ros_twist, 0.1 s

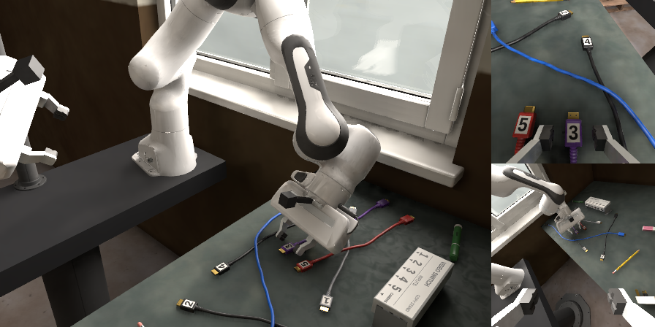R 431 -129 337, 38 74 -56, 71 -62 -33, 80. L 623 230 22, -16 -71 -69, -97 22 0, 44. Camera 1037 -361 606, -59 64 -48, 73 68 0

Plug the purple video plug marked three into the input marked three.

right_twist: {linear: {x: 0.000, y: 0.000, z: 0.000}, angular: {x: 0.00, y: 0.00, z: 0.00}}
right_gripper: {position: 0.080}
left_twist: {linear: {x: 0.001, y: -0.001, z: -0.012}, angular: {x: 0.00, y: 0.00, z: 0.00}}
left_gripper: {position: 0.044}
